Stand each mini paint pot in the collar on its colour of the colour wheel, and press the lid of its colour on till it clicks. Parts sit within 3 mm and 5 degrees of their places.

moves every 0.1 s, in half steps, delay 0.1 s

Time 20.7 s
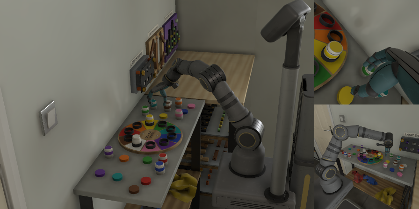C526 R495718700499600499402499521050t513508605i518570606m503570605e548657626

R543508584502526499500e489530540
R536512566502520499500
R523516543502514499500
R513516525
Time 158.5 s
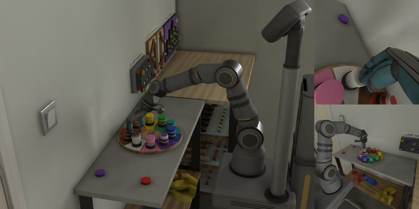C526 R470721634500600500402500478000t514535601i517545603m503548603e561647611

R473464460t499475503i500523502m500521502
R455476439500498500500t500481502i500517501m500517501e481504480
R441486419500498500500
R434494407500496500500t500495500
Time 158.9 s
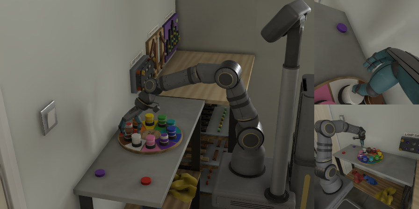C526 R464715626500600500403500477047t513510605i518570605m503570606e560647609

R431496404
R430498402
R430502402498498501500
R430506402498496501500
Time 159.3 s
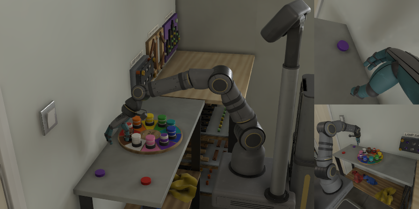C526 R452715609501600500403501476052t513507605i518572606m503572606e553650604

R431514404
R432524408501496502500
R443536422
R460546445
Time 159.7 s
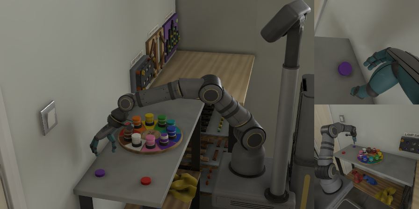C526 R440718592501600500404501474053t513507605i518572606m503572606e543657599

R476546468
R487538485
R496526495
hold
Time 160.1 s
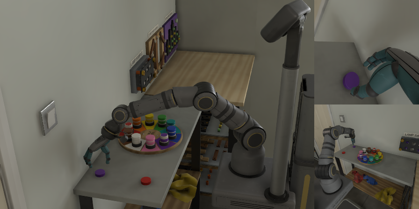C526 R436725586500600501404500473053t513507605i518572606m503572606e537662596

hold
hold
hold
R501518502
R501536502498498501500
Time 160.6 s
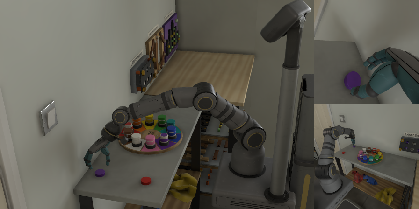C526 R436726586500600500404500473053t513507605i518572606m503572606e537662596

R501548502
R500542503
R500528503
R501514502t500503500i500498500m500497500
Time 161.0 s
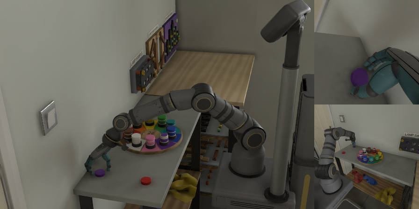C526 R436734586500600500404500473053t513507605i518572606m503572606e535664596

R501506502t500509500i500492500m500491500
R501504502t500512500i500489500m500488500
Rt500511500i500489500m500488500
R501500502t501512498i500493499m500496499
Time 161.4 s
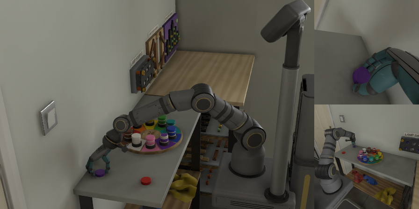C526 R436735586499600500404499473037t513514605i518563606m503564606e535664597

R500486503t502527492i499485496m500493497
R500468503t504540483i499476491m501488495
R505440506500502500500t504539483i499475491m501486495
R516422513500506500500t505539482i499472489m501483494
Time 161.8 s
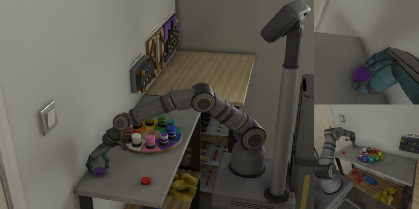C526 R436732586500600500404500473031t513518604i518562605m503563605e536664596

R542418532500512500500t505537484i499473490m501484495
R569428555500520500500t504534486i498477492m501485495
R593452571499526498500t503529490i497481494m500489497
R603476581499528498500t503523493i496485496m500491498
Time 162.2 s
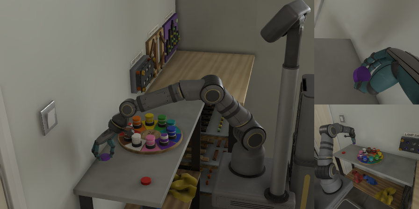C526 R444719592499600500402499481031t512518604i520561605m504562605e544656597

R608492584500530497500t503519495i498488497m500493498
R610500586502530499500t503516496i499489498m501493499
R610500586502532499500t502515496i499490498
R610502586500532500500t501517495i499488497m501493498
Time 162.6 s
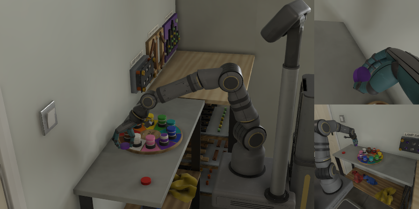C526 R463717606499600500400499499032t513517604i518562605m503562605e561646601

R608500584499532498500t501523493i499484496m501491497
R608500584499532498500t502528491i499481494m500489496
R606502584500530497500t503534488i499478493m500487496
R603504581502528499500t503535487i499477493e594504529
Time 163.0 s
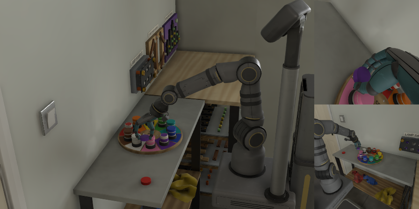C526 R482717621499600499402499518032t513517604i518561605m503562605e579643607

R589506570502526499500i499478493e581508519
R573508557502522499500t503533488i499479494m501489496
R547514539500514497500t503530490i499481495m501489497
R526516522500508497500t503527491i499483495m501490497
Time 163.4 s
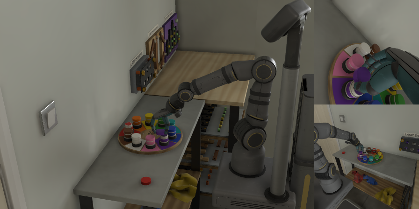C526 R497718632499600500405499532031t513517604i518561605m502561605e594644611

R509512511t502525493i499485496m501491498
Rt502522494i498486497m501492498
R500502503t502521495i498487497
Rt502520495i499488497m501493498
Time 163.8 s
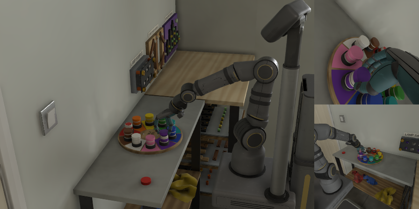C526 R499720634500600500406500535032t513517604i518561605m503562606e595644611

Rt501519495
Rt501520495
R499502498501500502500t501522494i499486496m501492497
R499506498504500502500t502525493i499484496m501491497
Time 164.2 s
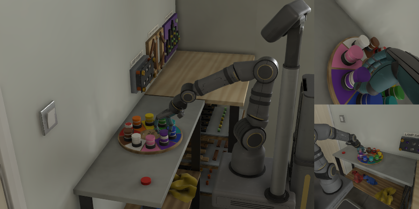C526 R499720634500600500406500535032t513517604i518561605m503562606e595644611

R500510500t502526492m501490497
R498512501t502527491i499483495
R498514501
R498512501t502521495i499487497m500492498
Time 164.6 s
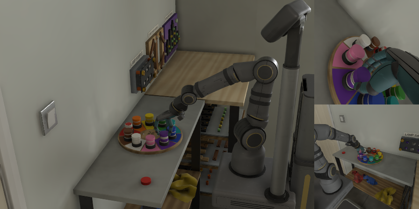C526 R499722634499600502406499534032t512517604i518561605m504562605e595644610

Rt501507499i499496499m500497499
Rt500499500i500501500m500501500
Rt500499500i500501500
Rt500498500i500502500m500502500
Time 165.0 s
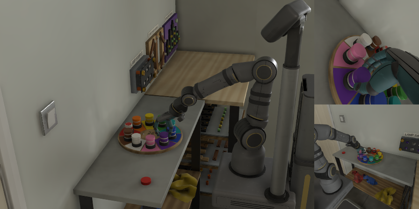C526 R499723634499600502406499535035t512515605i518562605m503563605e594644610

Rt500498500i500502500m500502500
Rt500495500i500506500m500506500
Rt500494500i500506500m500506500
Rm500504500
Rt500498500i499502500
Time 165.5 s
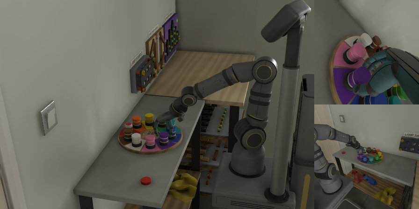C526 R499723634499600502406499535044t512511605i518568605m503568606e594644610

R498496501
R498482501
R500468500t501504500i500497500m500497500
R501472502499500498500t500509500i500492500m500491500
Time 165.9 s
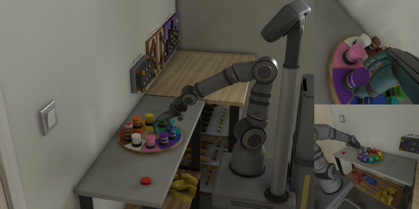C526 R499721634499600502406499535048t512509605i518570605m503569605e595644610

R501486502497500500500t500512500i500488500m500488500
Rt500512500i500488500m500488500
R498504501497500500500t500511500i500489500m500494500
R498504501t500504500i500494500m500494500
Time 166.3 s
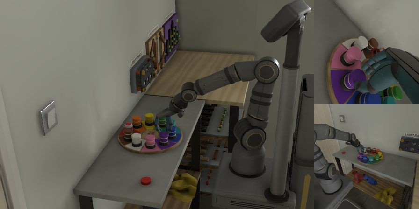C526 R499719634499600500406499535024t512521605i518557606m503557606e597644610

R498506501t500504500i500496500
R498506501t500503499i500496499m500497499
R498508501t501510497i500493498m500496498
R498512501t500501500i500501500m500499500
